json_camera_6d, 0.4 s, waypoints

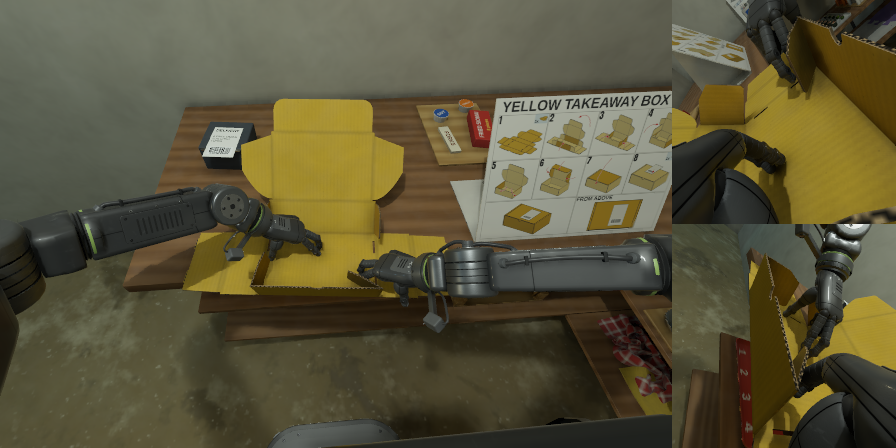R 91 126 620, -8 55 83, -84 -49 24, 81, tips 13 -10 103, 19 89 104, 5 90 105, -8 34 56, -18 33 50. L -89 64 686, 4 58 81, -99 15 -6, 81, tips 13 12 103, 20 -89 104, 6 -90 105, -8 -33 56, -17 -32 51. Base. Head -5 53. Camera 1421, 0 -60 -80
{"right": {"position": [0.091, 0.126, 0.620], "rotation": [-0.539, 0.680, -0.497, -0.838, -0.491, 0.238], "gripper": 0.081, "thumb": [0.013, -0.010, 0.103], "index": [0.019, 0.089, 0.104], "middle": [0.005, 0.090, 0.105], "ring": [-0.008, 0.034, 0.056], "little": [-0.018, 0.033, 0.050]}, "left": {"position": [-0.089, 0.064, 0.686], "rotation": [0.156, 0.798, -0.582, -0.987, 0.148, -0.061], "gripper": 0.081, "thumb": [0.013, 0.012, 0.103], "index": [0.020, -0.089, 0.104], "middle": [0.006, -0.090, 0.105], "ring": [-0.008, -0.033, 0.056], "little": [-0.017, -0.032, 0.051]}, "base": [0.000, 0.000, 0.000], "head": [-0.081, 0.931]}

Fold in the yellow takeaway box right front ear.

{"right": {"position": [0.081, 0.143, 0.614], "rotation": [-0.515, 0.691, -0.508, -0.855, -0.460, 0.240], "gripper": 0.081, "thumb": [0.012, -0.010, 0.103], "index": [0.020, 0.094, 0.103], "middle": [0.006, 0.089, 0.105], "ring": [-0.008, 0.034, 0.055], "little": [-0.017, 0.033, 0.050]}, "left": {"position": [-0.089, 0.074, 0.697], "rotation": [0.156, 0.792, -0.590, -0.987, 0.147, -0.063], "gripper": 0.073, "thumb": [0.015, -0.005, 0.107], "index": [0.020, -0.089, 0.104], "middle": [0.004, -0.092, 0.106], "ring": [-0.008, -0.033, 0.056], "little": [-0.017, -0.032, 0.050]}, "base": [0.000, 0.000, 0.000], "head": [-0.082, 0.931]}
